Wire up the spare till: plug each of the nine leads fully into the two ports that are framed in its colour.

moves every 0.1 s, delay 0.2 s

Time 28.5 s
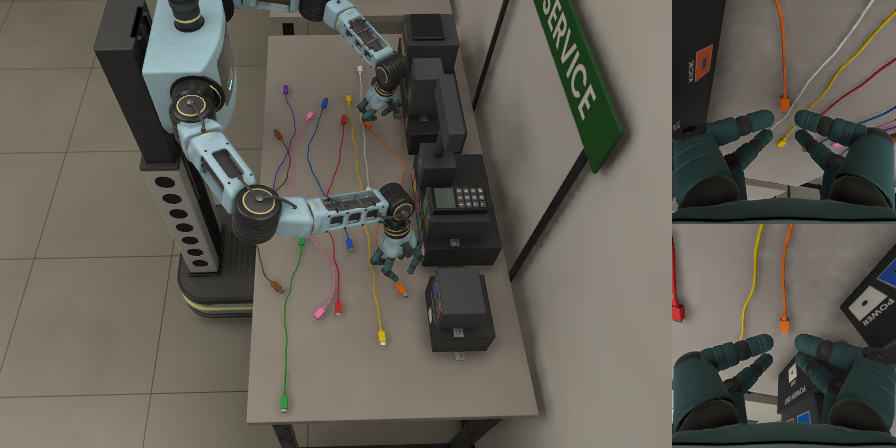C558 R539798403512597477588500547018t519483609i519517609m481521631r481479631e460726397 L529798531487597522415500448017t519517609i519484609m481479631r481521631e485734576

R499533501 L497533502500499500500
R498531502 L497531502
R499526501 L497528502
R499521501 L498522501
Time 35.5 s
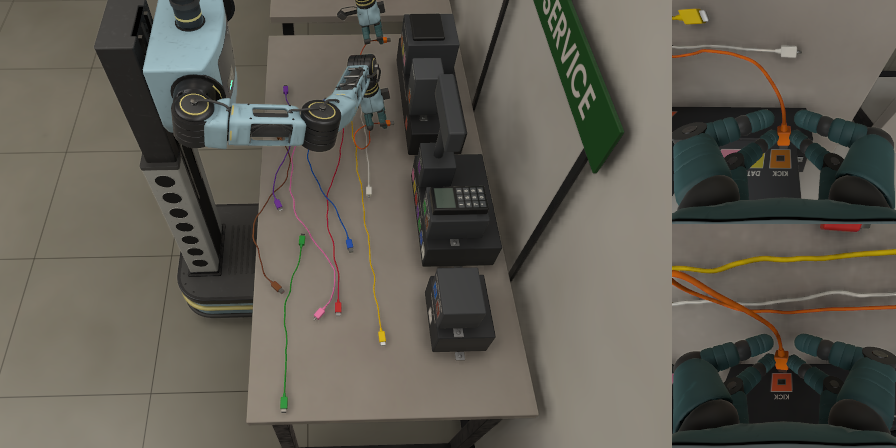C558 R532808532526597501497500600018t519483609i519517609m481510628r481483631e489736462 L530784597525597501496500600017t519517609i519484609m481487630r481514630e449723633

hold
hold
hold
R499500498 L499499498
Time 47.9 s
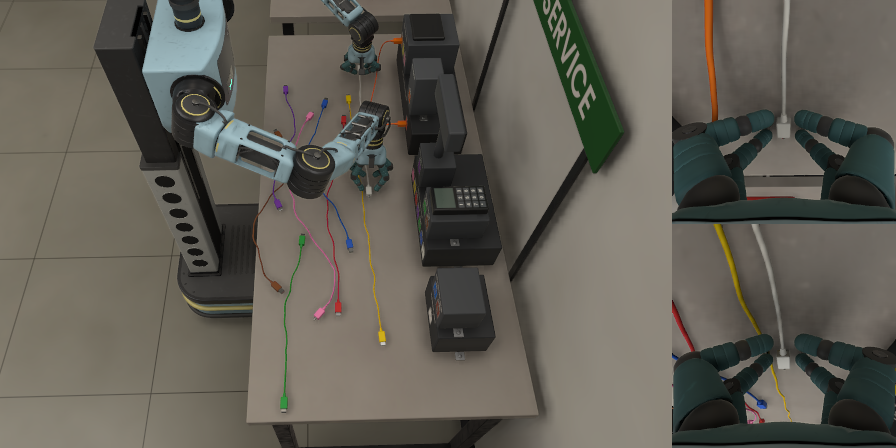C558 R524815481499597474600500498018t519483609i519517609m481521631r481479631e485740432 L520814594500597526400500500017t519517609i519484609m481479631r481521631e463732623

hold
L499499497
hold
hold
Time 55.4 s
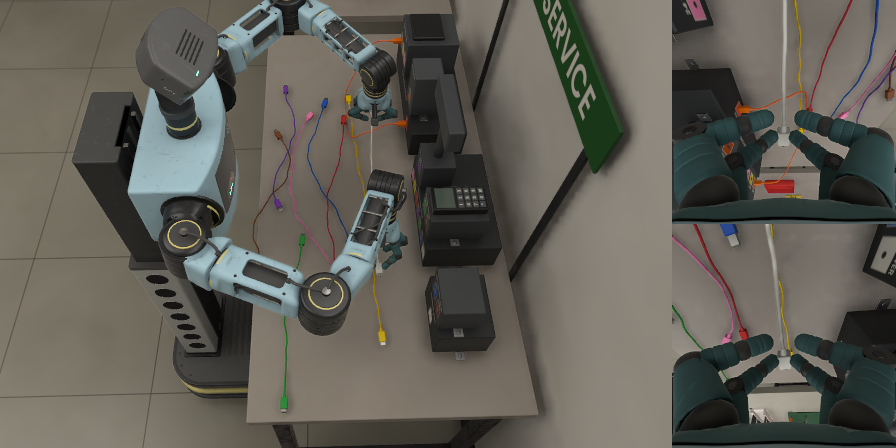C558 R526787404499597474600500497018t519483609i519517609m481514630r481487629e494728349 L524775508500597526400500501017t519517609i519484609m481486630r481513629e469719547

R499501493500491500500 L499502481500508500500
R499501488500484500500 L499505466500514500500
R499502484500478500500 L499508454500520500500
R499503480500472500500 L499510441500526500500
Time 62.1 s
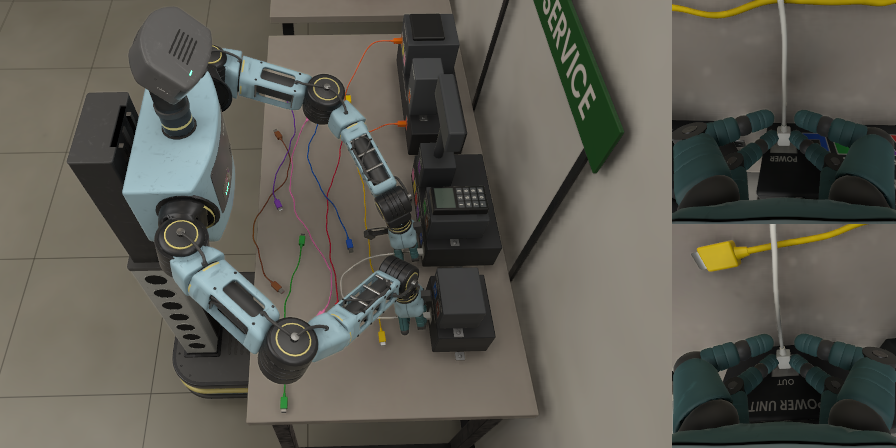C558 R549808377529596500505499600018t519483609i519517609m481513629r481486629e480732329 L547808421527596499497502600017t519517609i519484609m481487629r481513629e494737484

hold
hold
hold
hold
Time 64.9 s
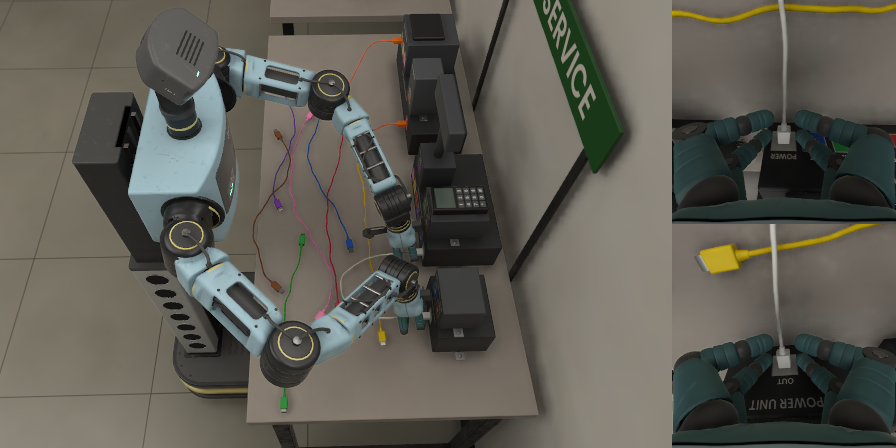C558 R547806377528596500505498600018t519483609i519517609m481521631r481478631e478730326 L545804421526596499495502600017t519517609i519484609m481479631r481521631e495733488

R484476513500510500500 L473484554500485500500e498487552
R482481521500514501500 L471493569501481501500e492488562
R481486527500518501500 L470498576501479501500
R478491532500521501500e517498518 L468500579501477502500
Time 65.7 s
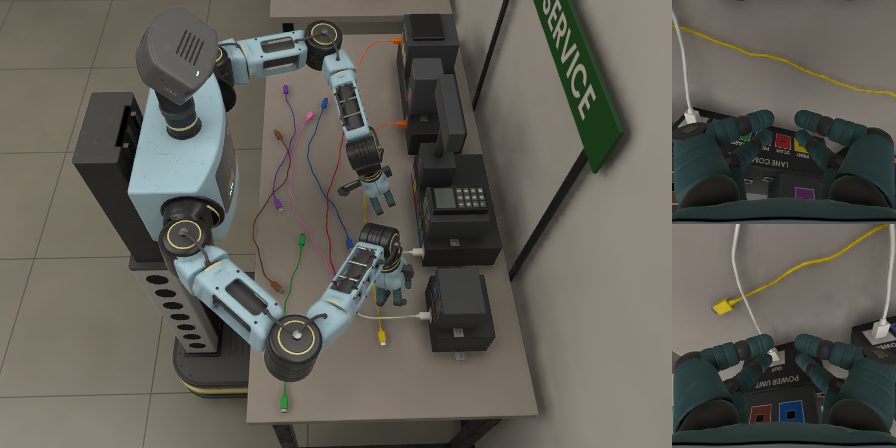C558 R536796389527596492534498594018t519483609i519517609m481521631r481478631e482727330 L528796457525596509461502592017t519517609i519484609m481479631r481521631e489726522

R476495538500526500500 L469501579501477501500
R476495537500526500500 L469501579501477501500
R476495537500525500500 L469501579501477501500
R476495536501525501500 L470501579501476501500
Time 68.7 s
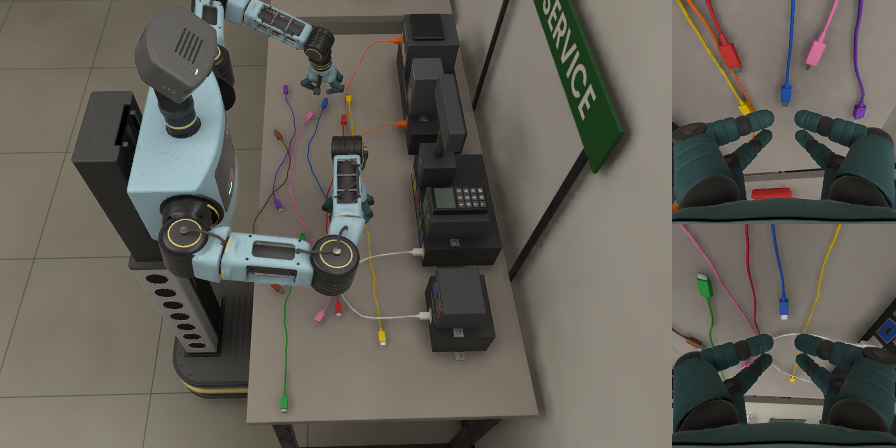C558 R509792433505597474598500519018t519483609i519517609m481521631r481478631e498732371 L491800555505597525402500519017t519517609i519484609m481479631r481521631e417725561

R497548511 L496531491
R497548506 L497526494
R498539502 L498520496500501500500
R499529499 L498513497
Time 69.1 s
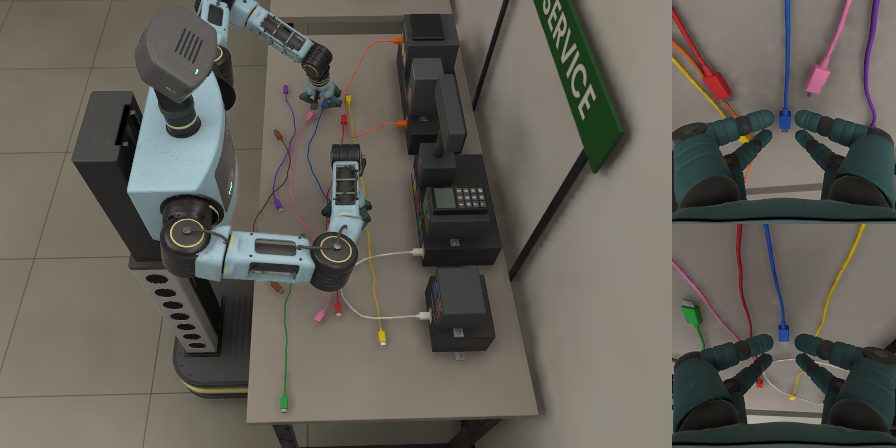C558 R508807437505597474598501519018t519483609i519517609m481521631r481478631e497740376 L490811553506597525402500522017t519517609i519484609m481479631r481521631e421725561

R499516499 L498507498
L499502499
hold
hold
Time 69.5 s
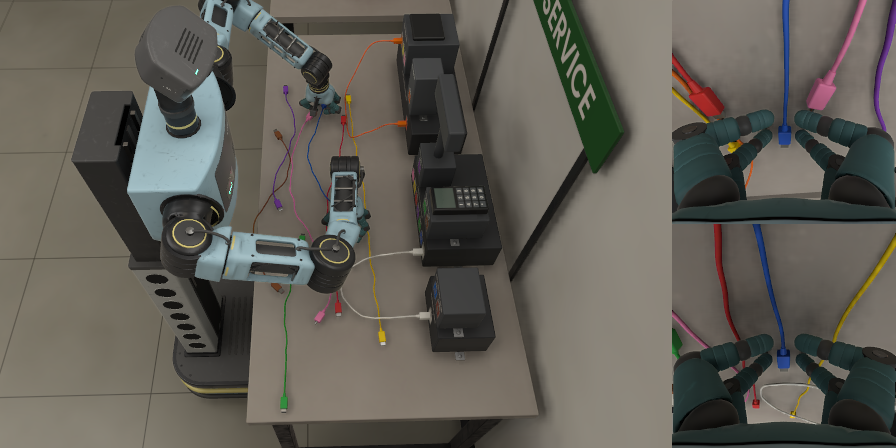C558 R508815437505597475598500520018t519483609i519517609m481521631r481478631e496743377 L490815552506597525403500523017t519517609i519484609m481479631r481521631e423725561

Rr500501500
Rm500492500r500508500
Rm500485495r500515495
Rm500485495r500515495
Rm500485494r500515494
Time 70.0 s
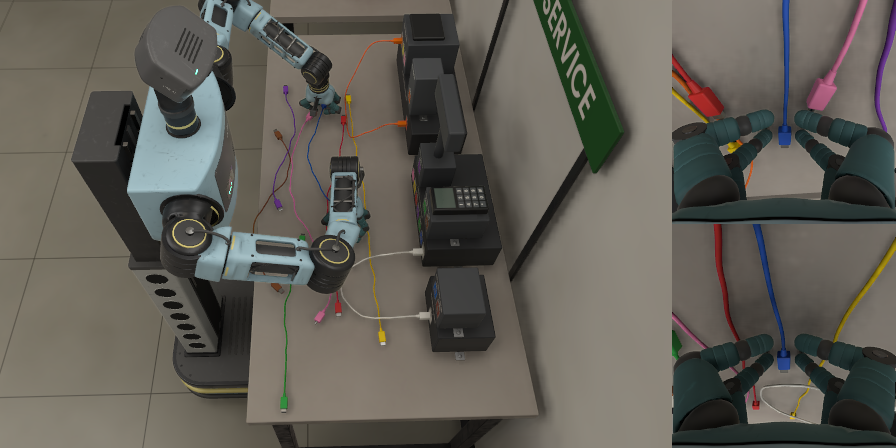C558 R508815437505597475598500520018t519483609i519517609m481516631r481484631e496743377 L490815552506597525403500523017t519517609i519484609m481479631r481521631e423725561

Rm500486494r500514494
hold
Rr500514494
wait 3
Lm500509500r500490499
Lm500515495r500485495
Lm500515495r500485495
Lm500515494r500486494
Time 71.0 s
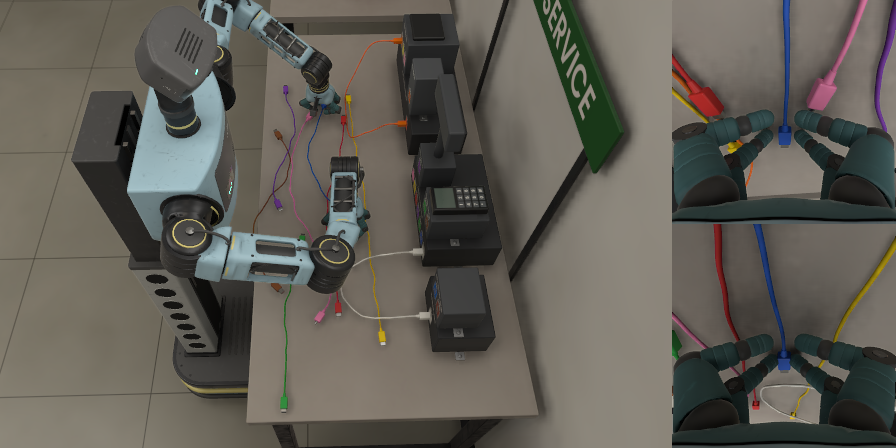C558 R508815437505597475598500520018t519483609i519517609m481514629r481486630e496743377 L490815552506597525403500523017t519517609i519484609m481485631r481515630e423725561

Lm500514494r500486494
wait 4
R499494499500499500500 L499490498
R499488498e503492500 L500480496500501500500
R500480496500498500500 L502465488500504500500
R501475492500496500500 L505457476500508500500
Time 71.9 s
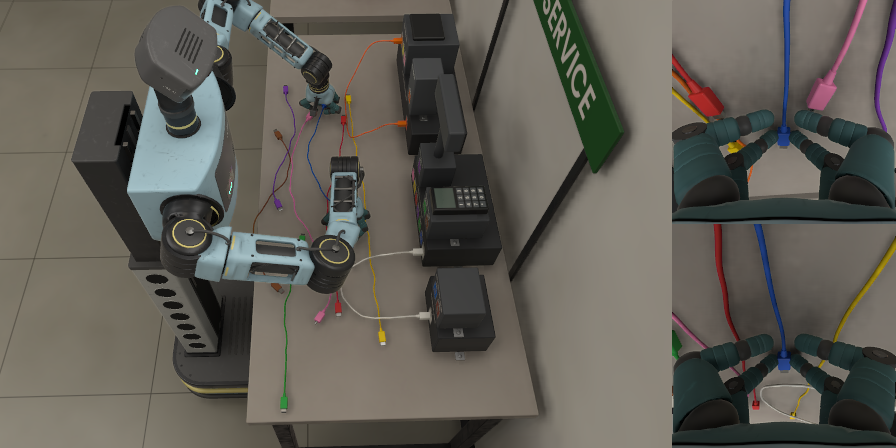C558 R508814437505597475598500520018t519483609i519517609m481514629r481486630e496743377 L490813552506597525403500523017t519517609i519484609m481486630r481513629e422725561

R503471486500490500500 L510452461500514500500
R505469480500484500500 L514453447500518500500
R507469475500479500500 L517462435500521500500
R508469471499476500500 L519472427500522500500
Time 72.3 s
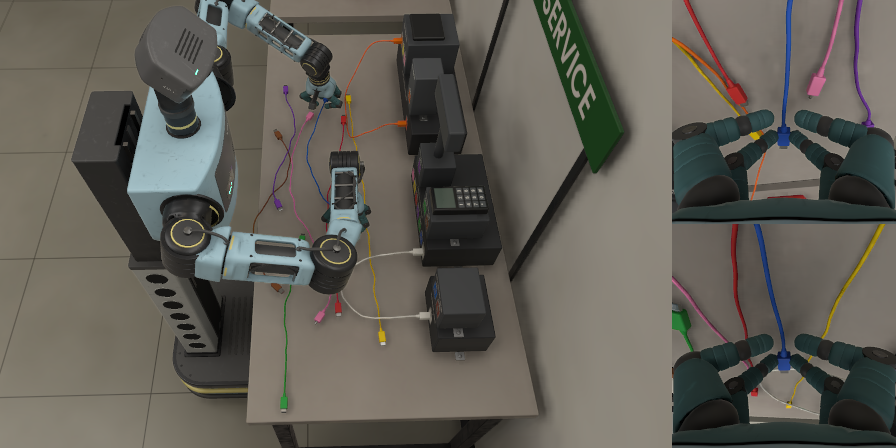C558 R509806435507597476596500527018t519483609i519517609m481514629r481486630e497737372 L492799543509597524406500533017t519517609i519484609m481486630r481513629e422725561

R508471468499474500500 L521484423500522500500
R509473466499473500500 L521492421500522500500e574496488
R510475464500473500500 L522497421500522500500e578495480
R511477462500474500500 L522499421500522500500e579493472
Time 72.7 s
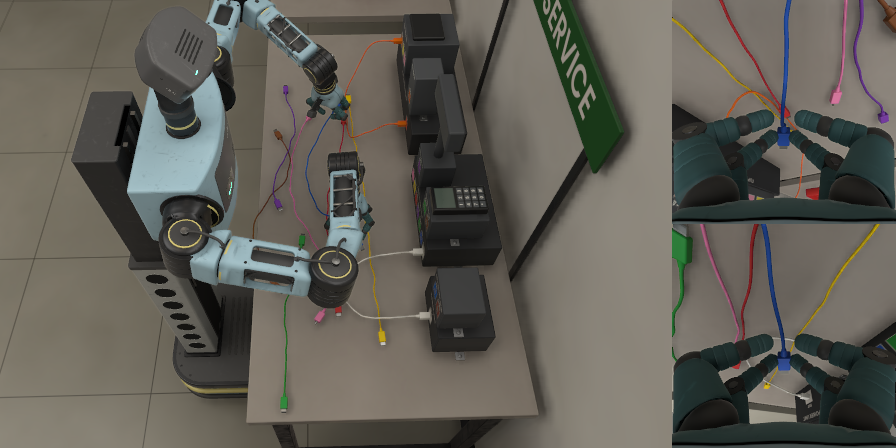C558 R512795425514597479585500553018t519483609i519517609m481514629r481486630e497730359 L499790519514597522417500556017t519517609i519484609m481486630r481513629e441724560

R512480461499474500500 L522500421499522500500
R512481460499474500500 L522500420499523500500
R513482459499473500500e478486457 L522500420499523500500
R513483459500473500500e474488458 L523500420499523500500
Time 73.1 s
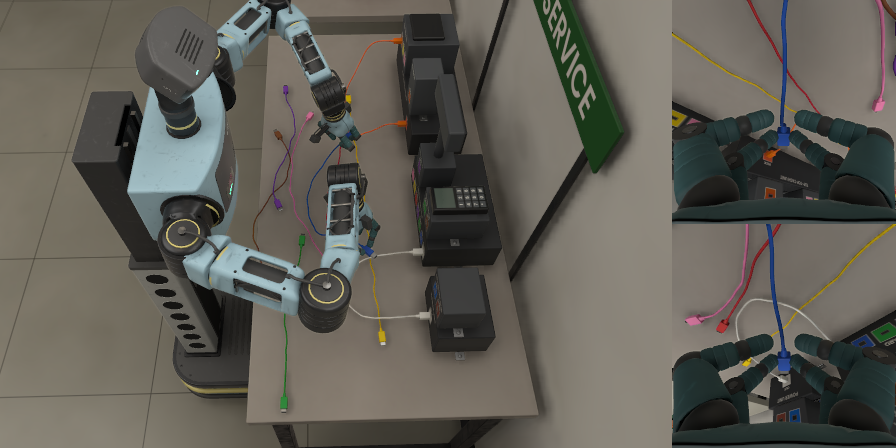C558 R516788412520597484564499577018t519483609i519517609m481514629r481486630e492725344 L507790493519596518434499575017t519517609i519484609m481486630r481513629e467723549

R515484458500473500500e471490459 L523499421499522500500
R516486458500474500500e470494463 L524500421499522499500
R517488459499475500500e470494467 L524502422499523499500
R518491462499475500500 L524507423499523499500
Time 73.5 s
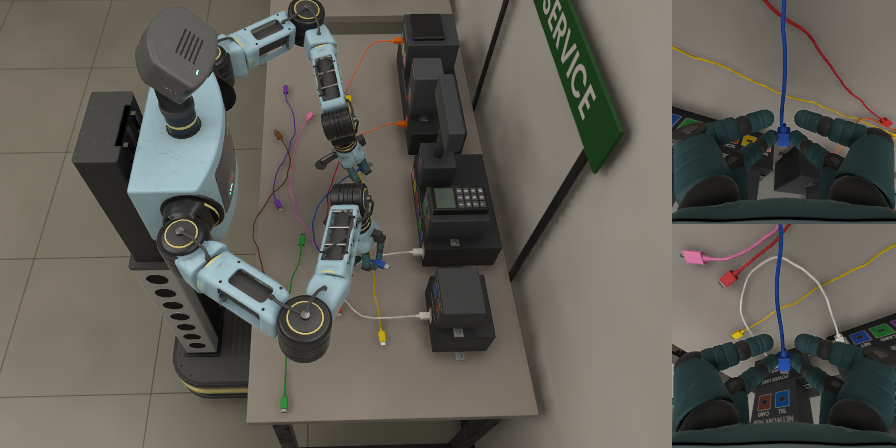C558 R521783400524597491540499592018t519483609i519517609m481514629r481486630e485722333 L514790469522597513453499588017t519517609i519484609m481486630r481513629e482723534

R519495467499478500500 L522516429498522500500e522510439
R520499473499481500500 L522525438498520499500
R520505481500486500500 L524534455498517499500
R518510490500490500500 L526539473499514499500
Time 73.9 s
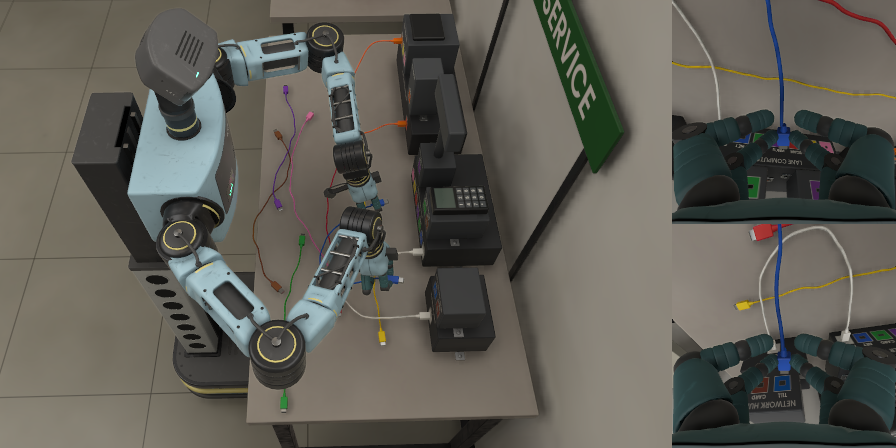C558 R528780386525597498509499600018t519483609i519517609m481514629r481486630e474720322 L524793440524597506480499598017t519517609i519484609m481486630r481513629e494726508

R514511497 L525533488499510499500
R510510501 L520525498
L512514501
R501502501
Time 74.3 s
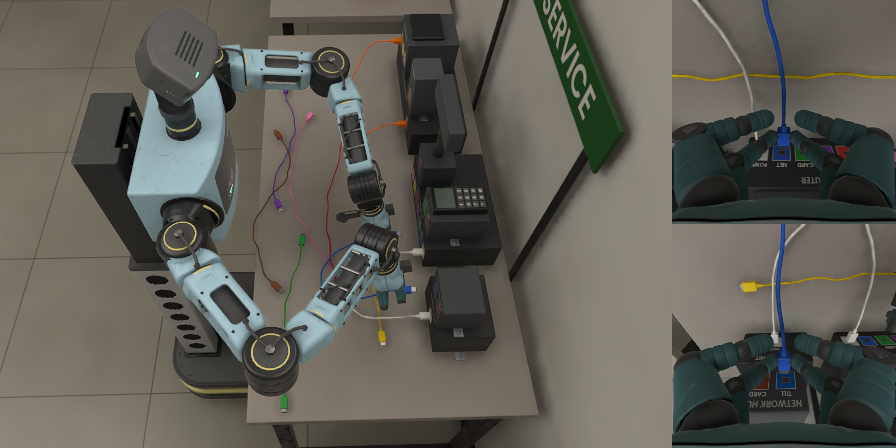C558 R535783382525597501497499600018t519483609i519517609m481514629r481486630e474722322 L532805430525597502495499600017t519517609i519484609m481486630r481513629e495732499

hold
hold
hold
hold
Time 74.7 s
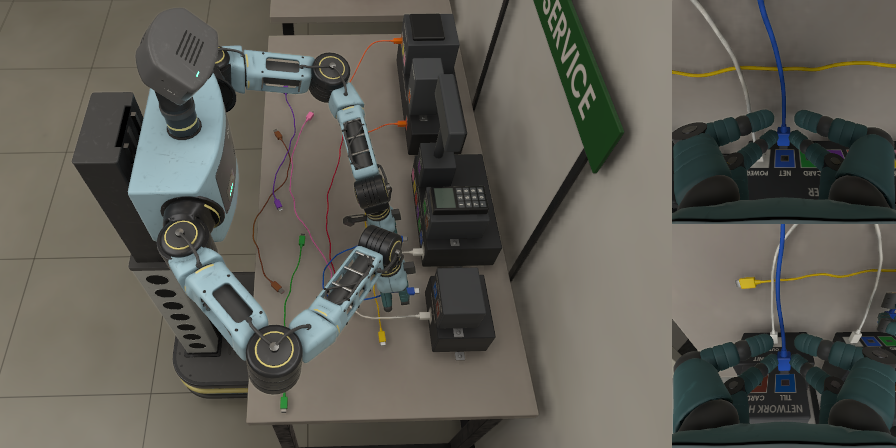C558 R535784382525597501497499600018t519483609i519517609m481514629r481486630e474722322 L534807430526597501496500600017t519517609i519484609m481486630r481513629e495733499

hold
R499499502 L499499502
R499498503 L499499503
hold
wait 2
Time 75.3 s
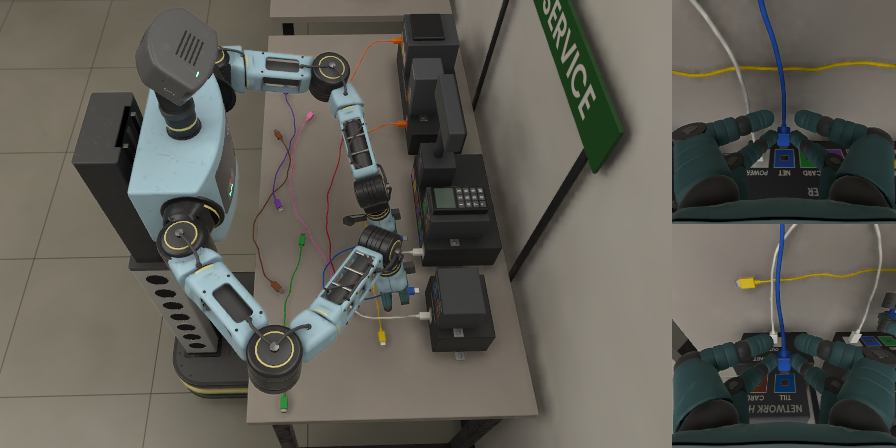C558 R536784382525597501497499600018t519483609i519517609m481514629r481486630e474722322 L534807431526597501496500600017t519517609i519484609m481486630r481513629e495733500

L499500501
hold
R502500501 L502500501
R507500502 L507500502499501499500
R513500502499500501500 L513500502
R518500502499501501500 L518501502498501499500
R518500501499501502500 L518500502498501499500
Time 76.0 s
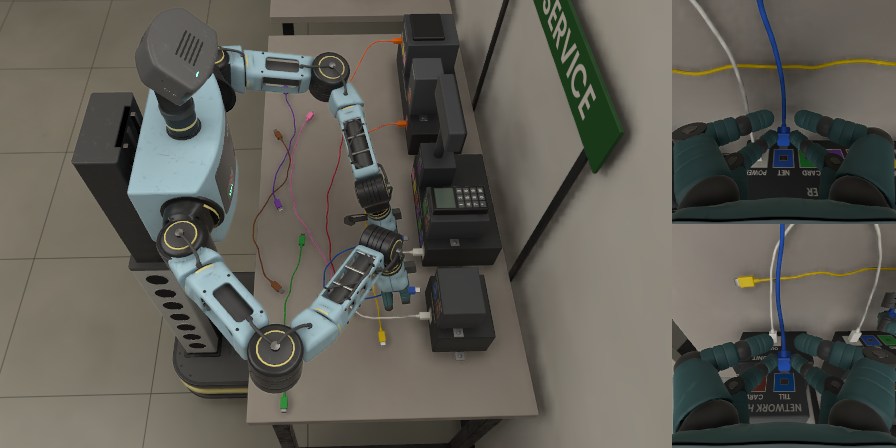C558 R537784382525597501497499600018t519483609i519517609m481514629r481486630e476722323 L536807431526597501497500600017t519517609i519484609m481486630r481513629e494733499

R514500501 L515500502
R509499501 L510499502
R505499501 L506499501
R504499501500500499500 L504499501
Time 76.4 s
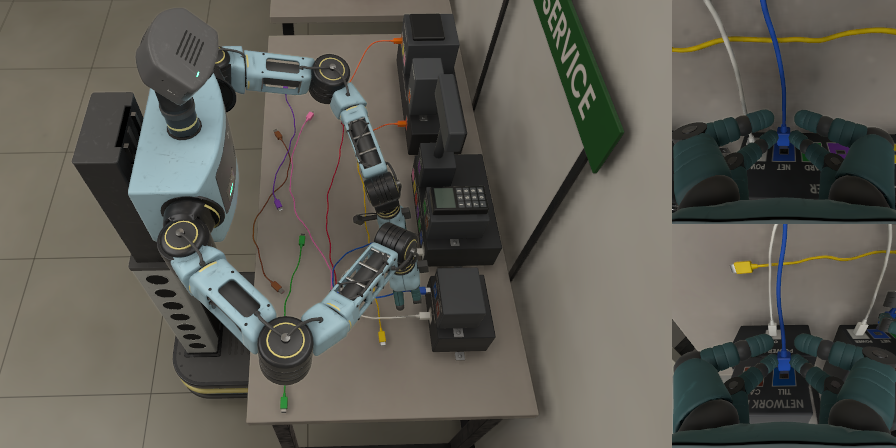C558 R543784383523597500498500600018t519483609i519517609m481514629r481486630e479722326 L542808431527596499498502600017t519517609i519484609m481486630r481513629e494734499

R504499501 L503499501
R503499501
L501500501
hold
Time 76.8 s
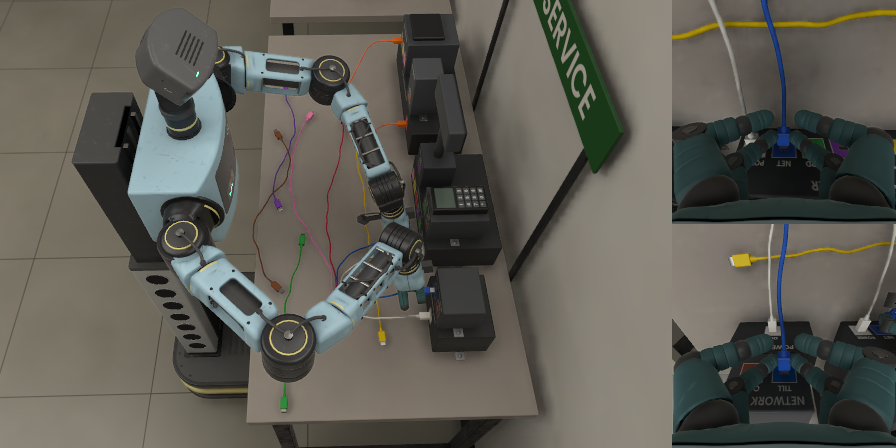C558 R545784383523597500498500600018t519483609i519517609m481514629r481486630e480722327 L544808431527596499498502600017t519517609i519484609m481486630r481513629e494734498

hold
hold
R503500501 L503500501
R505501501 L505501502
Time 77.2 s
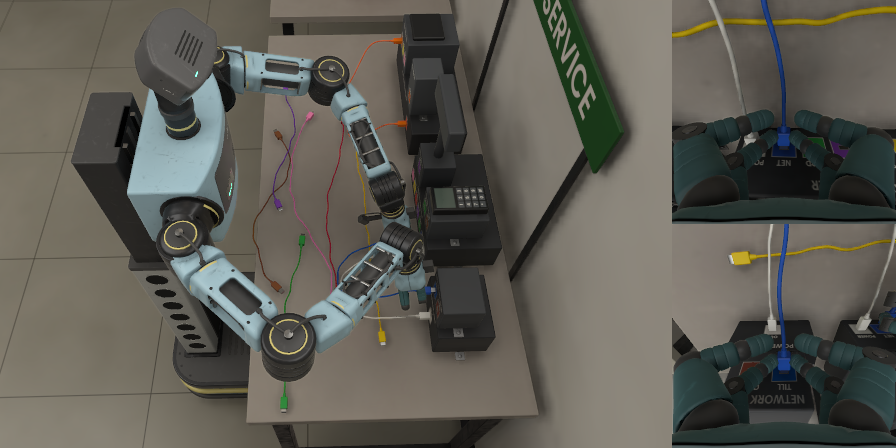C558 R545784383524597500498500600018t519483609i519517609m481513629r481486630e480722327 L544808431527596499498502600017t519517609i519484609m481486630r481513629e494734498

R508501501 L508501502
R509502501 L510502502
R511502501 L511502501
R511502501 L511503501
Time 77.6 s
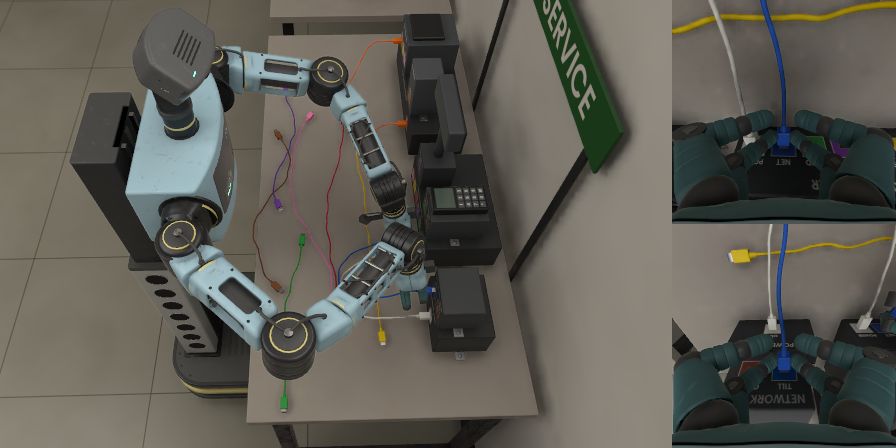C558 R546784383524597500498500600018t519483609i519517609m481513629r481486630e481723328 L545808432527596499498502600017t519517609i519484609m481486630r481513629e494735497

R511502501 L511502502
R511503501 L511503502
R511504501 L512504502
L511505502
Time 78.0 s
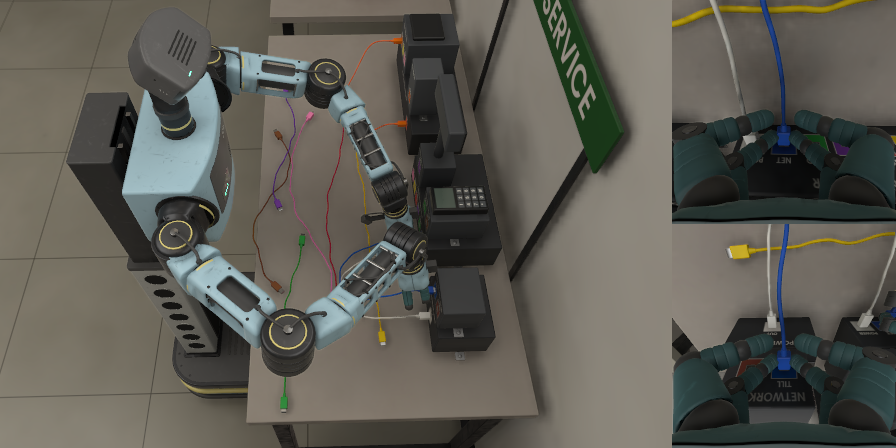C558 R547784383524597500498500600018t519483609i519517609m481513629r481487630e482723329 L546808431527596498498502600017t519517609i519484609m481486629r481513629e494735496

L511505502
R510504501
hold
hold
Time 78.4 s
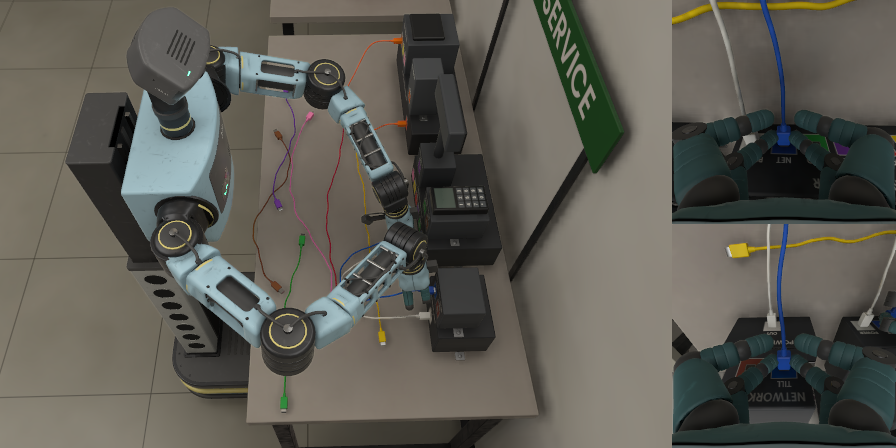C558 R547784383524597500498500600018t519483609i519517609m481513629r481487630e482723330 L546808431527596498498502600017t519517609i519484609m481486629r481513629e494736495

hold
R508503500 L508503502
R507503500 L507502502
R508503500 L508502502
R509503500 L509503502
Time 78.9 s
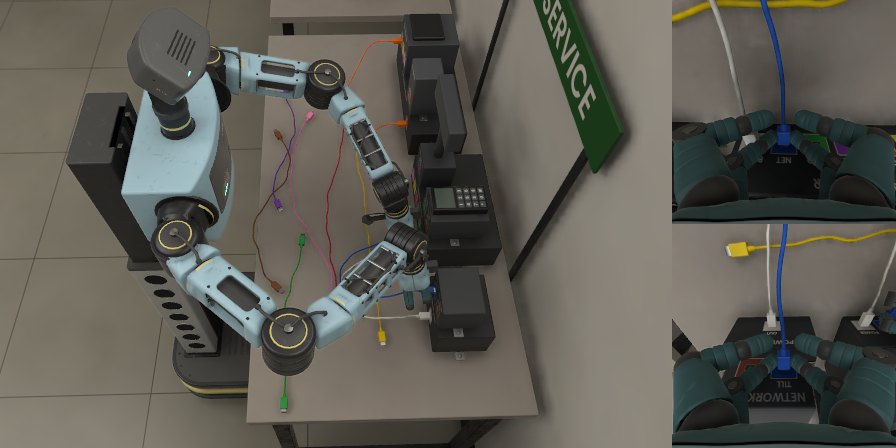C558 R547784383524597500498500600018t519483609i519517609m481513629r481486630e482723330 L546808431528596498498502600017t519517609i519484609m481486629r481513629e494736495

L510503502
hold
R509503500
hold
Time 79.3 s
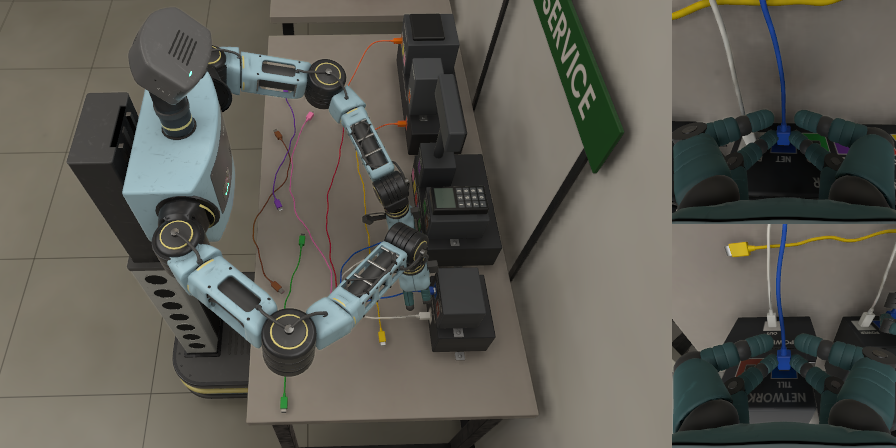C558 R548785383524597500498500600018t519483609i519517609m481513629r481487630e482723329 L547808432528596498498502600017t519517609i519484609m481486629r481513629e494736495

hold
hold
L508502501
hold
hold
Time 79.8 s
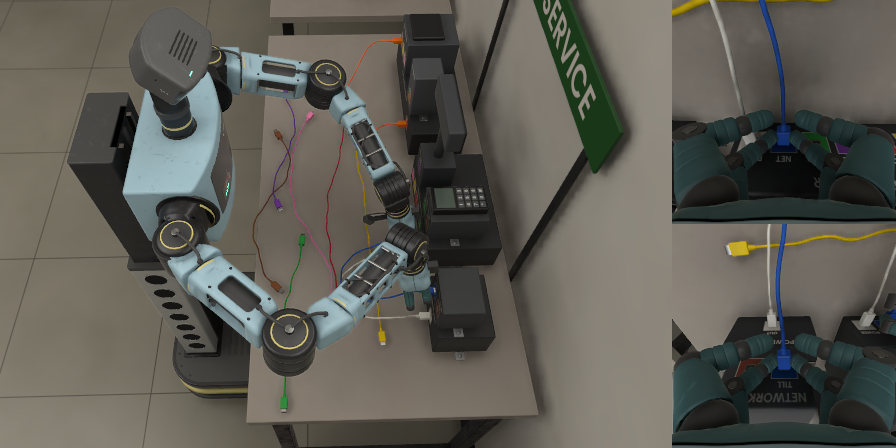C558 R548785383524597500498500600018t519483609i519517609m481513629r481487630e482723329 L547808432527596498498502600017t519517609i519484609m481486629r481513629e494736495

hold
R504502501 L503501501
R500500501 L499500501e501496502
R500500501 L499500501e501495502
R500500501 L499500501
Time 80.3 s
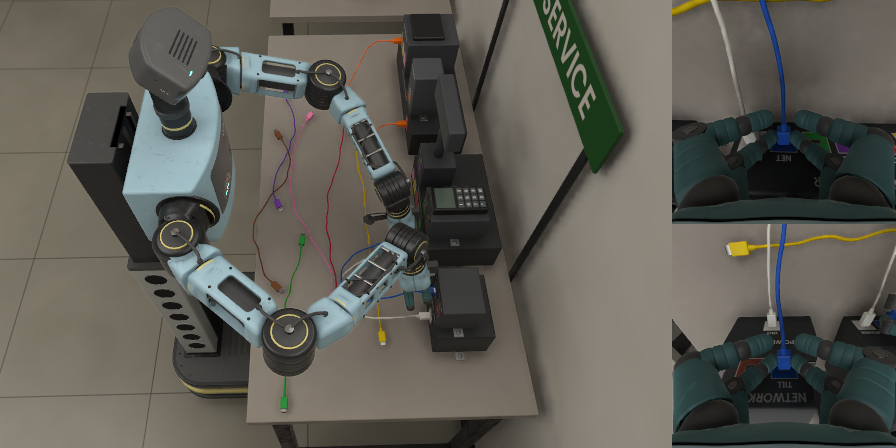C558 R548785383524597500498500600018t519483609i519517609m481513629r481486630e482723329 L547808431527596498498502600017t519517609i519484609m481486629r481513629e494735495

hold
hold
hold
Lm500492499r500508499
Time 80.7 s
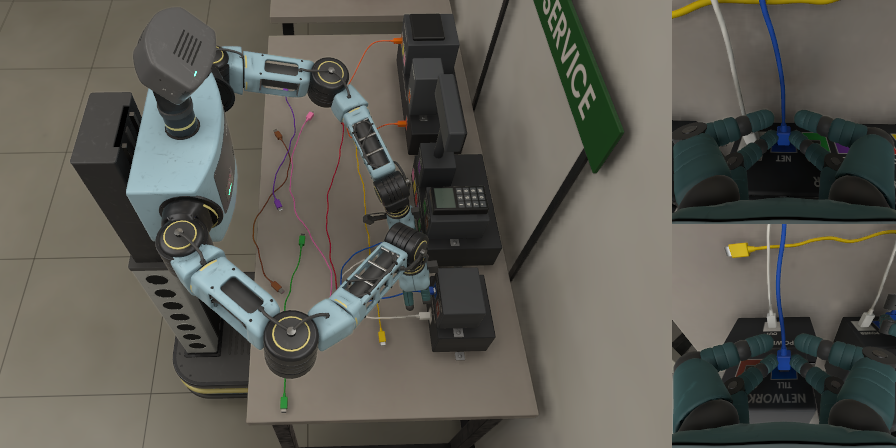C558 R547785383524597500498500600018t519483609i519517609m481513629r481486630e481723329 L547808431527596498498502600017t519517609i519484609m481486629r481513629e495734496

Lm500493498r500506498
Lr500506498
Lm500493500r500508500
Lm500497502r500504502
Lm500500503r500501503
